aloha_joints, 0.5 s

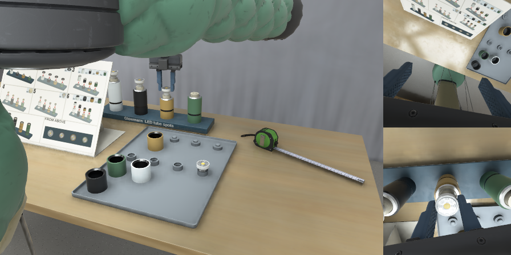R joints 83 27 -96 72 86 -79 46, 948 -129 141, 0 0 -100, 0 -100 0, 34. L joints 107 50 -88 122 -73 97 -107, 618 174 482, 0 0 -100, 0 -100 0, 110. Torso joints 814. Camera -150 -400 511, 89 14 -43, 16 -99 1
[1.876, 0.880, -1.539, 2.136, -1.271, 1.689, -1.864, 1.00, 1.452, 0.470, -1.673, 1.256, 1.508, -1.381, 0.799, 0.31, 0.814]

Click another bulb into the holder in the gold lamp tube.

[1.874, 0.878, -1.540, 2.129, -1.272, 1.689, -1.869, 1.00, 1.438, 0.462, -1.674, 1.239, 1.503, -1.371, 0.791, 0.22, 0.813]
